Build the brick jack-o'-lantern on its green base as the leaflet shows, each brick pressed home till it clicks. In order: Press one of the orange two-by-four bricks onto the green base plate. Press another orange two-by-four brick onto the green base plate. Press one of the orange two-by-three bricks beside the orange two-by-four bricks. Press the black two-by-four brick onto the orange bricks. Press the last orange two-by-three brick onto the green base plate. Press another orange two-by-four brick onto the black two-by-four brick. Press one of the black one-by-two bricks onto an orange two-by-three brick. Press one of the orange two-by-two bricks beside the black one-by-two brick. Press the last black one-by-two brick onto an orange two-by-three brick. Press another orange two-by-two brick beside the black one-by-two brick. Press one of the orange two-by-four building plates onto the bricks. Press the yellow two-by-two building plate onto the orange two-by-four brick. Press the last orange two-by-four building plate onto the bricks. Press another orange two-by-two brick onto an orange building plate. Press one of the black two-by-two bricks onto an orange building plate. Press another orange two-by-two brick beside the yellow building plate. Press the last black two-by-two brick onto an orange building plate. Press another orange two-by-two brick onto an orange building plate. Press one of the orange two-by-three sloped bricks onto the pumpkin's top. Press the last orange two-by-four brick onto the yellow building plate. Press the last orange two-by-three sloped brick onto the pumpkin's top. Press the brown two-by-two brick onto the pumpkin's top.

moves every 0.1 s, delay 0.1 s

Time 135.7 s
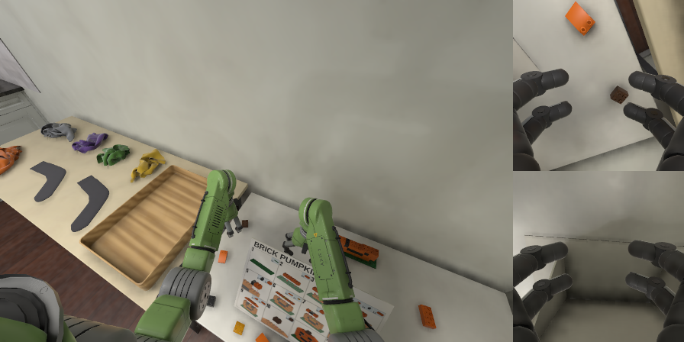C544 R542680329500600500593500464055t518465635i518535635m482536635r482464635e550629252 L472680357500600499445501584055t518535635i518464635m482465635r482535635e460631282

R467462507 L460494503
R461456509 L452497506
R458452509 L449500508
R458452507e484465519 L450503508e490499505
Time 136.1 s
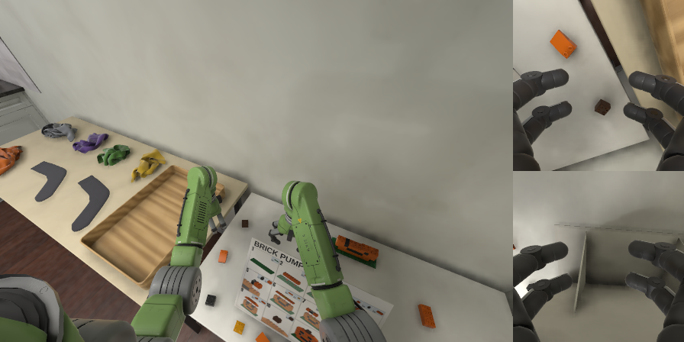C544 R528663333501600500593500464055t518465635i518535635m482536635r482464635e546622259 L454678360501600500445501584055t518535635i518464635m482465635r482535635e455630284

R456455504e490478511 L458504506e485497507
R452462499 L468504503
R446477492 L483502500
R443490483 Lr500501500
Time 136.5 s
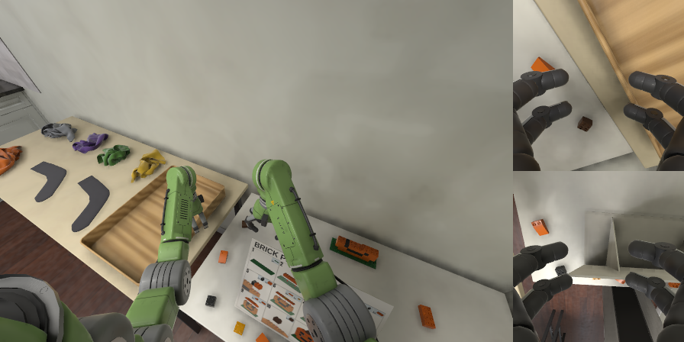C544 R508647333501600500593499464055t518465635i518535635m482536635r482464635e538611266 L438681362501600499445501584055t518535635i518464635m482465635r482535635e449629286

R450505472
R460517465
R473534464
R483547465 L501499499
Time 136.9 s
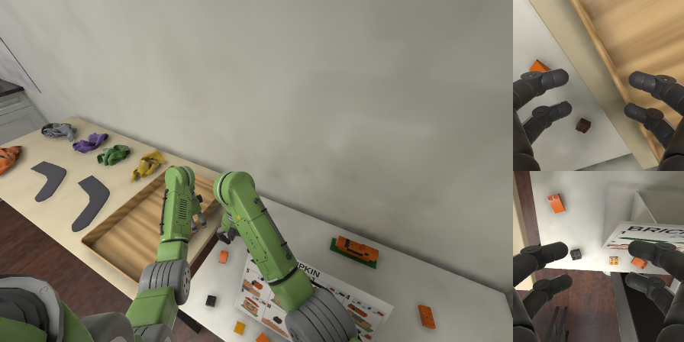C544 R488651322501600500593499464055t518465635i518535635m482536635r482464635e530613264 L438680362500600500445501584055t518535635i518464635m482465635r482535635e449629286

R490554466
R493554466
R495553465
R497552462 L501499499
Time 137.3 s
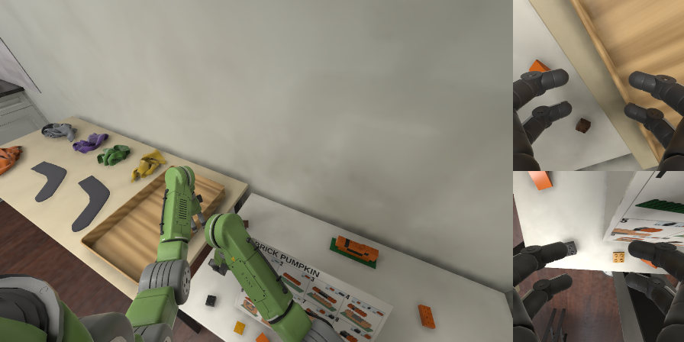C544 R483673308501600500593499464055t518465635i518535635m482536635r482464635e532629254 L438681362500600500445500584055t518535635i518464635m482465635r482535635e449629286

R500551460
R502550460
R504550458
R505547459
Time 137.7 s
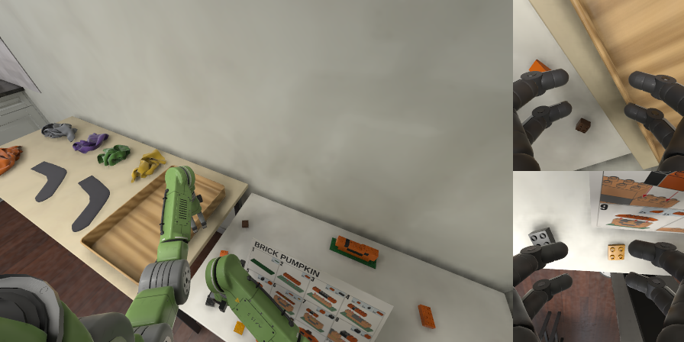C544 R483695291501600500593499464055t518465635i518535635m482536635r482464635e540640243 L438680362500600500445500584055t518535635i518464635m482465635r482535635e449629287

R505540465
R505531473
R503516485
R502505494
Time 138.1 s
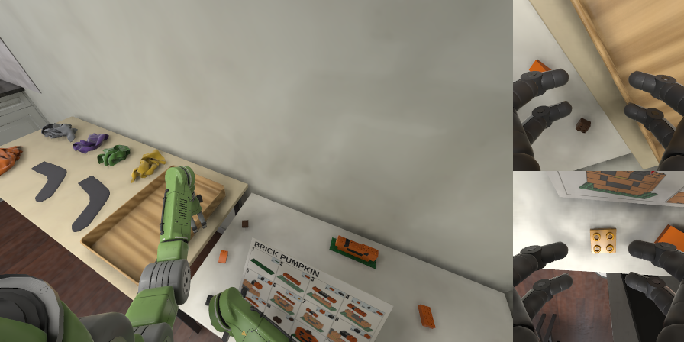C544 R485711278501600500593499464055t518465635i518535635m482536635r482464635e548645236 L438680362500600500445500584055t518535635i518464635m482465635r482535635e449629287

hold
hold
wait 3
L502499499
hold
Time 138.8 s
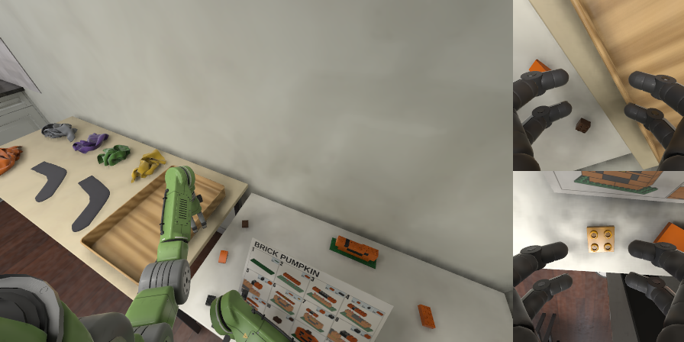C544 R485711277500600500593500464055t518465635i518535635m482536635r482464635e549645235 L438681362500600500445500584055t518535635i518464635m482465635r482535635e449629287

hold
hold
R501505497t500505495i500495495m500495495r500506495
R501511496500499501500
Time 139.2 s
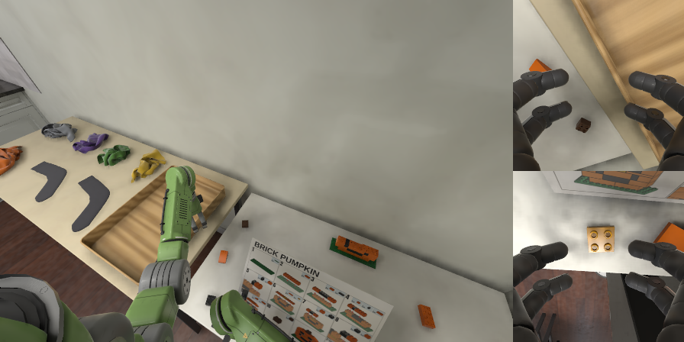C544 R485712277500600500593500464055t518465635i518535635m482536635r482464635e549645235 L438681362500600500445500584055t518535635i518464635m482465635r482535635e449629287

R501517496m500495496r500505496
R501519498t500501499
R501515499i500499500
R501509499t500500503i500495499m500495498r500505499
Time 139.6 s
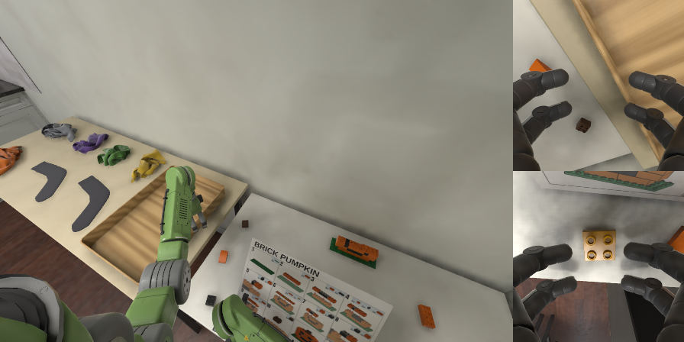C544 R485719276500600500594500465045t518469630i518530630m482530631r482470630e549646235 L438681363500600500445500584055t518535635i518464635m482465635r482535635e449629287

R501504499t500498501i500500501m500499500r500500501
Rt500501500i500497499m500497499r500503499
Ri500502501m500502501r500498501
hold
Ri500498501m500498501r500502501
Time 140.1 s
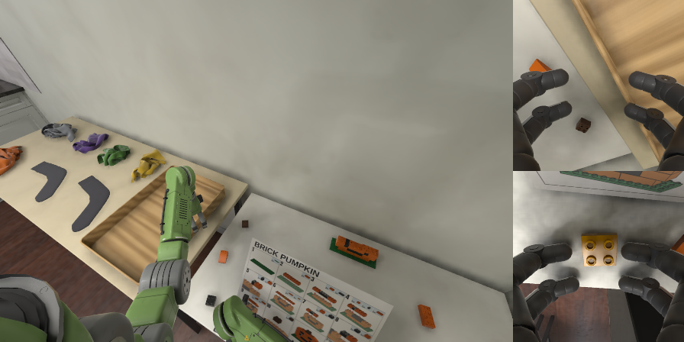C544 R485720277500600500594500465043t518470631i518528630m482528630r482472630e549646235 L438681362500600500445500584055t518535635i518464635m482465635r482535635e449629287

Rt500506499i500495500m500495500r500505500
hold
Rt500505500i500495500m500495500r500505500
Rt500503500i500495500m500495500r500505500
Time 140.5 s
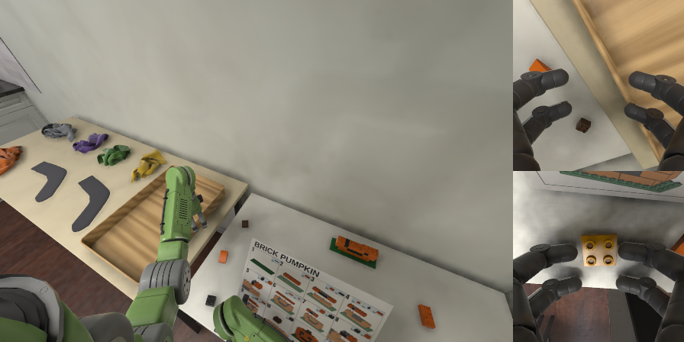C544 R485720276500600500594500465034t518475630i518525631m482525631r482475631e549646235 L438681362500600500445500584055t518535635i518464635m482465635r482535635e449629287

Ri500495500
Rt500502500m500497500r500503500
Rt500503500
Rt500501499i500496498m500496498r500504498
Rt500502498i500494497m500495497r500505497
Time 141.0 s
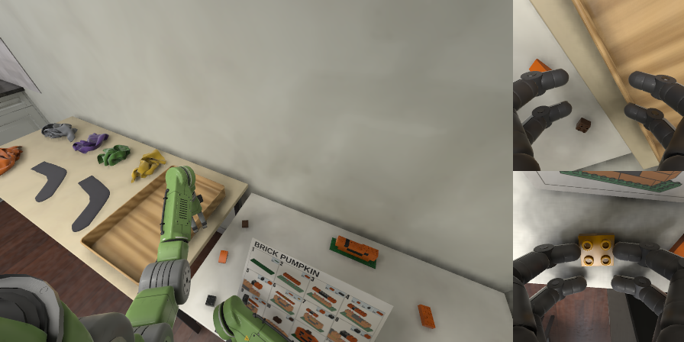C544 R485720277500600500594500465028t518477631i518521631m482520631r482480631e549647235 L438681362500600500445500584055t518535635i518464635m482465635r482535635e449629287

Rt500503498i500492497m500494498r500506498
Ri500494498
Rt500504499m500497500r500503500
Ri500493498m500498500r500502500
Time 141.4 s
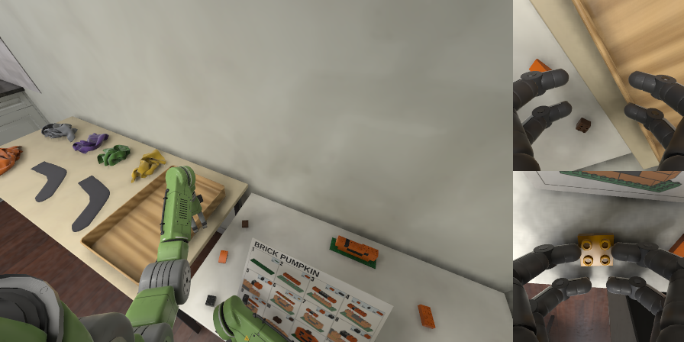C544 R485720277500600500594500465026t518477630i518519630m482514628r482485628e549646235 L438681363500600500445500584055t518535635i518464635m482465635r482535635e449629287

Rt500506498i500491497m500496499r500504499
Rt500505499i500492498m500498500r500502500
Rt500504499i500494498m500501500r500500501
Rt500503499m500503501r500497501
R501500499i500495499m500503502r500497501
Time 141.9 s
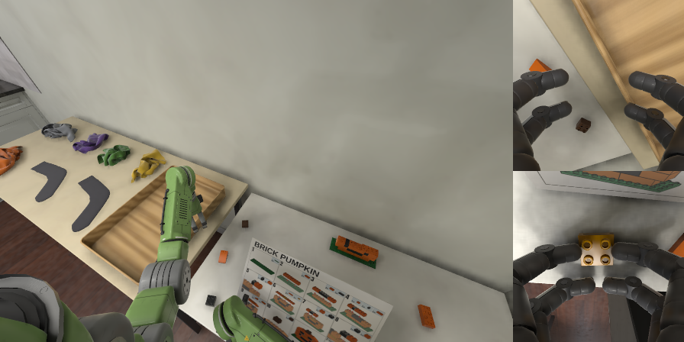C544 R485720277500600500594500465026t518478631i518519631m482511628r482489628e549646235 L438681363500600500445500584055t518535635i518464635m482465635r482535635e449629287

R501494499t500502499i500496499m500503501r500497501
R501483502500501500500m500502501r500498501
R501462517500504500500i500497499m500502501r500498501
R502445533500507500500t500502500
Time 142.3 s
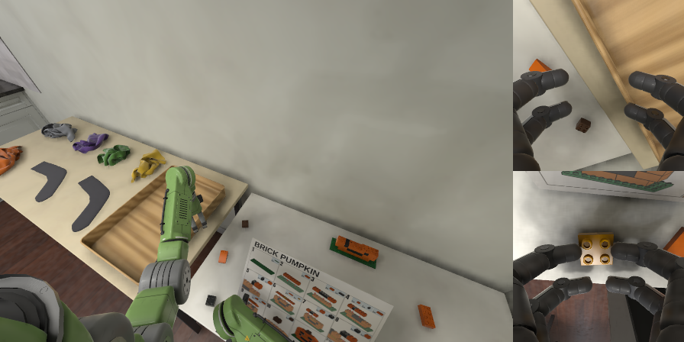C544 R485717277500600500593500465025t518478631i518519631m482515629r482485629e549646234 L438681362500600500445500584055t518535635i518464635m482465635r482535635e449629287

R504441538500508500500
R505444536500508499500
R505446534500507499500t500501499r500499500
R505445533500507499500i500498499m500501500
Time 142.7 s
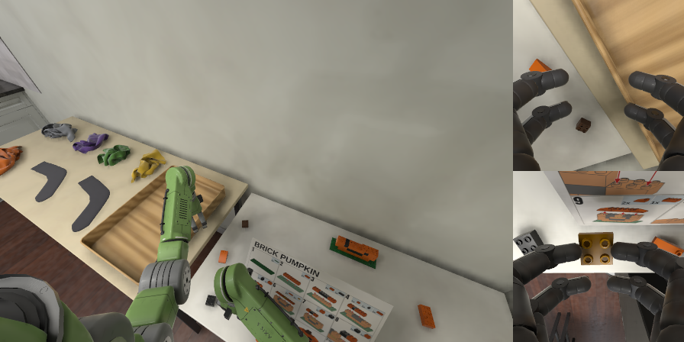C544 R486694291499600500589501455025t518478631i518519631m482516630r482484630e544642240 L438681362500600500445500584055t518535635i518464635m482465635r482535635e449629287

R506444533500508499500
R506444532500508499500
R507444532500508499500
R508444532500508499500
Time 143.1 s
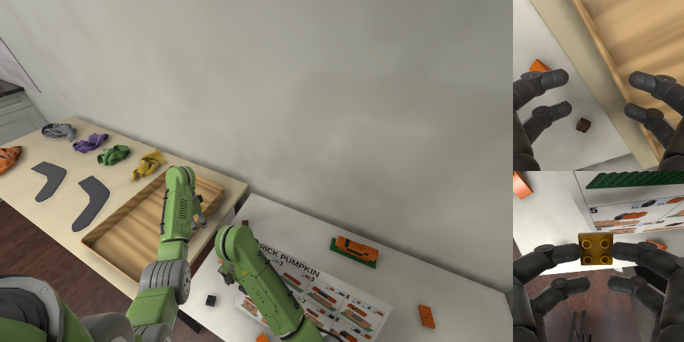C544 R489671305499600500584501445025t518478631i518519631m482517630r482483630e537632250 L438681362500600500445500584055t518535635i518464635m482465635r482535635e449629287

R510447534500509500500
R513454536500510500500
R519470544500513500500
R524488552500516499500
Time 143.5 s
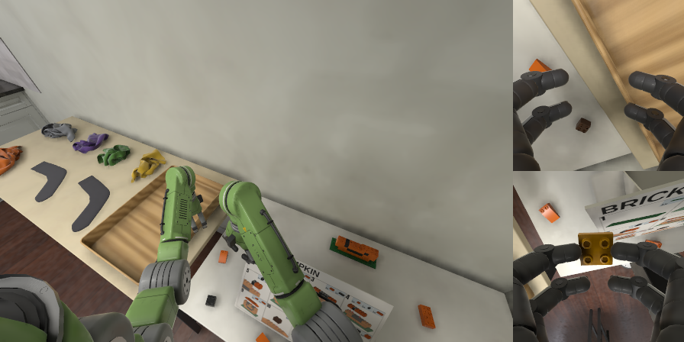C544 R492649320499600500576500435026t518478631i518519631m482517630r482483630e533615261 L438681362500600500445500584055t518535635i518464635m482465635r482535635e449629287

R529503553501518500500
R534513551501519500500
R538522545501520500500
R542526539502520500500
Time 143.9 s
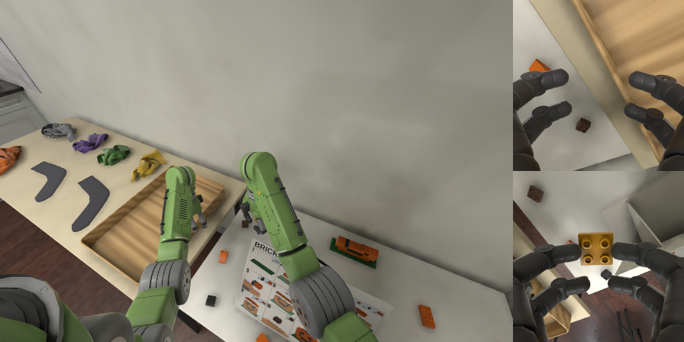C544 R504649342500600499557499418026t518478631i518519631m482517630r482483630e533612276 L438681362500600500445500584055t518535635i518464635m482465635r482535635e449629286

R545528532502519500500
R549529527502519500500
R552530521501519500500
R554530516501519500500
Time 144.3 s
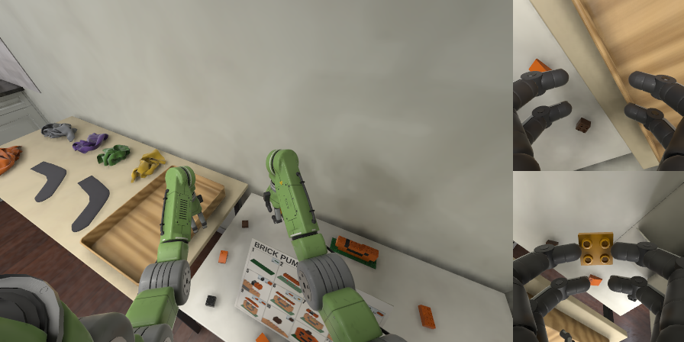C544 R522660358500600499531499405026t518478631i518519631m482517630r482483630e540619286 L438681362500600500445500584055t518535635i518464635m482465635r482535635e449629286

R556530510502519500500
R557530505502518500500
R558530499501517500500
R558528495501516499500
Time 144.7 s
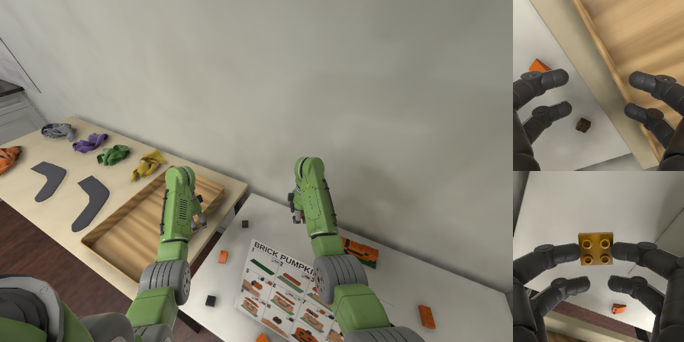C544 R545673364499600499504499400026t518478631i518519631m482517630r482483630e550623288 L438681362500600500445500584055t518535635i518464635m482465635r482535635e449629286

R558527491501516499500
R557526489501515499500
R556525486500515500500
R556524483500514500500
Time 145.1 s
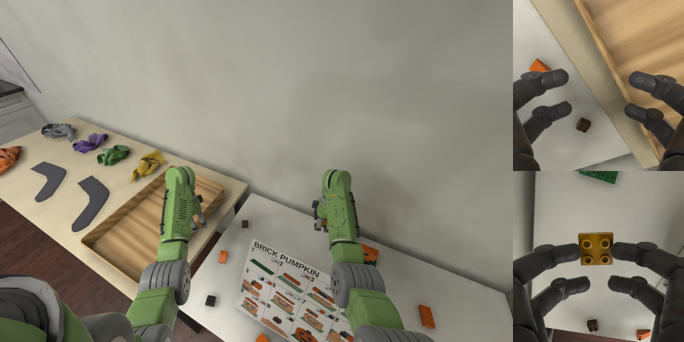C544 R569685361500600500481500402026t518478631i518519631m482517630r482483630e560627285 L438680362500600500445500584055t518535635i518464635m482465635r482535635e448629286

R556524481501513499500
R554523479501512499500
R546519481500510499500
R535515485500508499500
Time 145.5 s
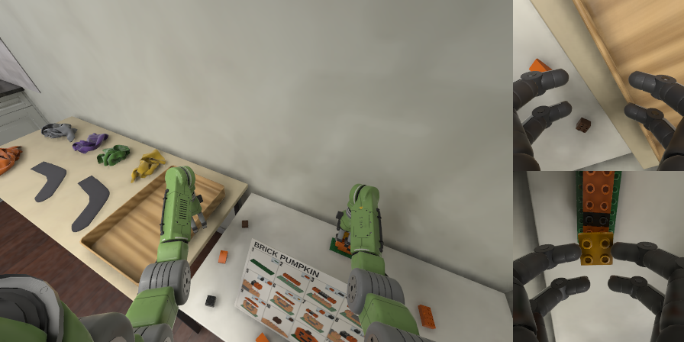C544 R593695354499600500462500407026t518478631i518519631m482517630r482483630e569630281 L438680362500600500445500584055t518535635i518464635m482465635r482535635e448629286

R519510491
R506506496
L499499499
hold
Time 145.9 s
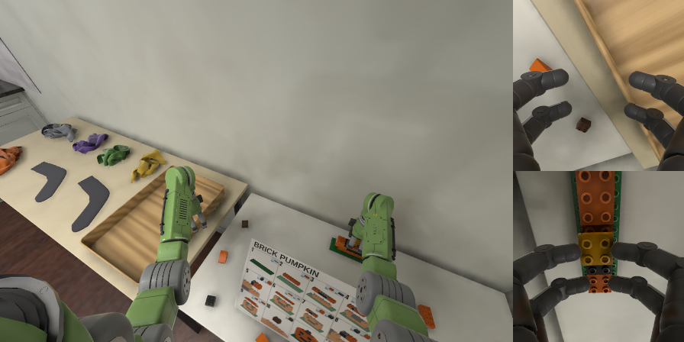C544 R603700351499600500455500410026t518478631i518519631m482517630r482483630e573630280 L438680362500600500445500584055t518535635i518464635m482465635r482535635e448629286

hold
hold
R500501498498500498500
R501503497496499497500
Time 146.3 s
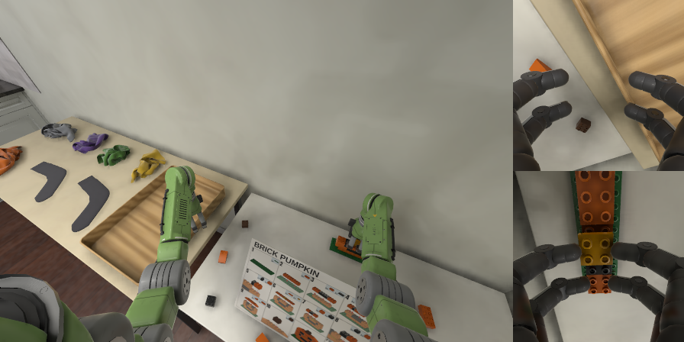C544 R603701351500600500456500410026t518478631i518519631m482517630r482483630e573630280 L438680362500600500445500584055t518535635i518464635m482465635r482535635e448629286

R500504498
R500503499499500499500
R500503499
R500501499
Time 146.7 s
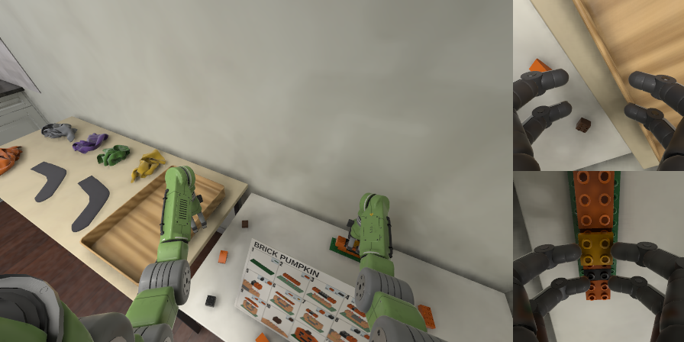C544 R603702350503600496456498410026t518478631i518519631m482517630r482483630e573630281 L438680362500600500445500584055t518535635i518464635m482465635r482535635e448629286

R501500498
R501500498
R501500498
R500501498
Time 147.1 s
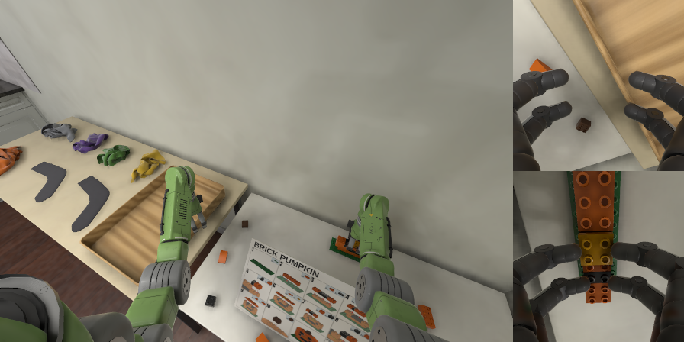C544 R603703350503600496456498410026t518478631i518519631m482517630r482483630e573630281 L438680362500600500445500584055t518535635i518464635m482465635r482535635e448629286

R500502498502500502500
R500503498504500503500
R500506498504500503500
R499509497
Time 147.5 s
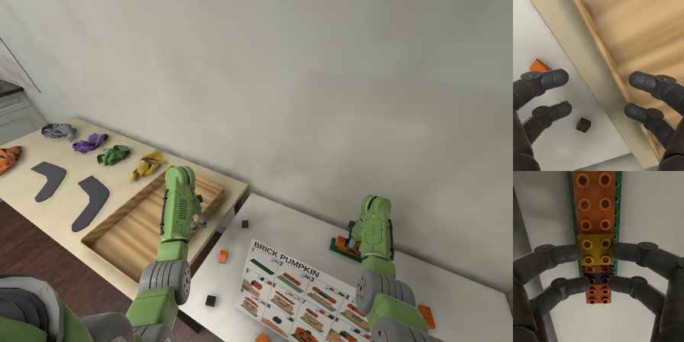C544 R604703350501600499456499410026t518478630i518519631m482517630r482483630e573630280 L438680362500600500445500584055t518535635i518464635m482465635r482535635e448629286

R499509497
hold
hold
R499503499
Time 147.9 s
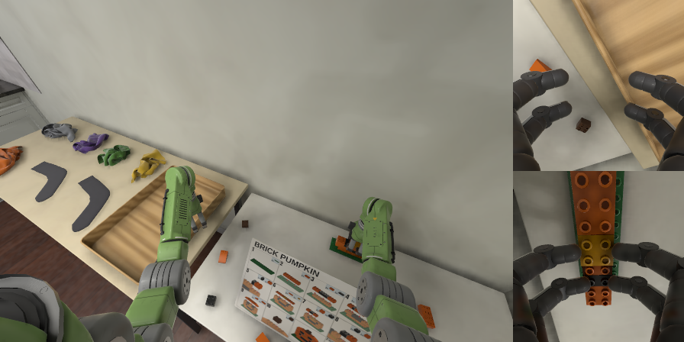C544 R604705351500600501456501410026t518478630i518520630m482517630r482484629e574631280 L438680363500600500445500584055t518535635i518464635m482465635r482535635e449629287

R499501499500500500500t500501500i500499500
R499500499t500499500i500501500
Rt500498500m500502500r500498500
R500500499t500497500i500502500m500503500r500497500
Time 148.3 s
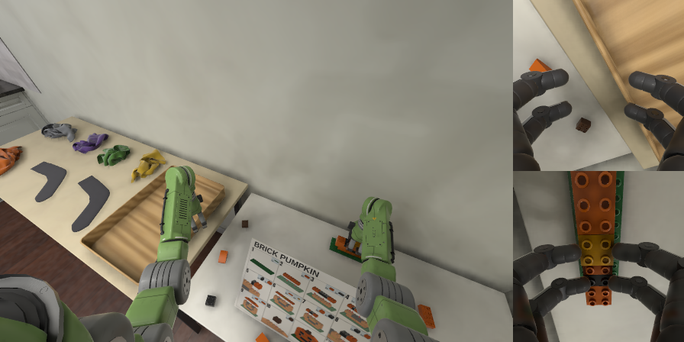C544 R604704350501600501456501410026t518478630i518520630m482517630r482484630e573631279 L438680362500600500445500584055t518535635i518464635m482465635r482535635e448629287

R500497499t500497500i500503500m500504500r500496500
R499487499t500495500i500507500m500508500r500491501
R500475496501502500500t500491502i500511502m500513500r500486501
R504465480500508500500t500491505i500512506m500514505r500485506
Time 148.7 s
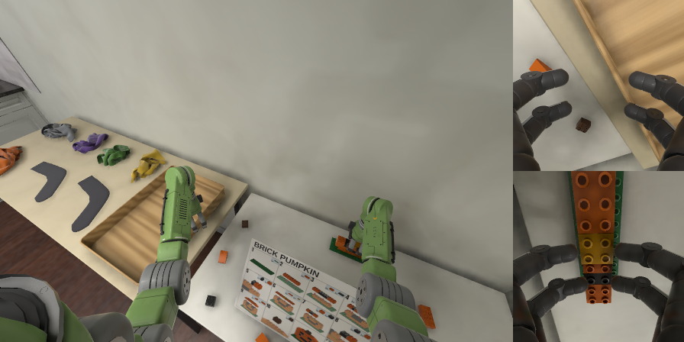C544 R603703350500600501456501410033t518474630i518523630m482521630r482480630e573631279 L438680362500600500445500584055t518535635i518464635m482465635r482535635e448629286

R509460462499515501500t500493505i500509505
R512463450499521501500m500506504
R513470444499524501500
R513479441499526501500r500499500
